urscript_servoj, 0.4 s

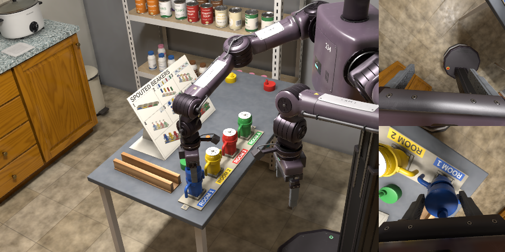R joints 77 -2 -101 42 -74 -1 -41, 573 -15 116, 0 0 -100, 7 100 0, 69. L joints 143 75 -141 133 -83 10 143, 342 312 298, 0 0 -100, 0 -100 0, 110. Torso joints 891. Base. Camera 656 1202 1183, -6 -81 -58, -99 12 -8
servoj([1.3497, -0.0312, -1.7598, 0.7249, -1.2846, -0.0126, -0.7240]) # right
rq_move(95) # right
servoj([2.5018, 1.3165, -2.4555, 2.3233, -1.4517, 0.1663, 2.4908]) # left
rq_move(0) # left
set_torso([0.891])
set_base([0.000, 0.000, 0.0000])

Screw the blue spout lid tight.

servoj([1.4051, -0.0459, -1.9040, 0.7593, -1.2266, 0.1137, -1.3057]) # right
rq_move(135) # right
set_base([0.000, 0.000, 0.0002])
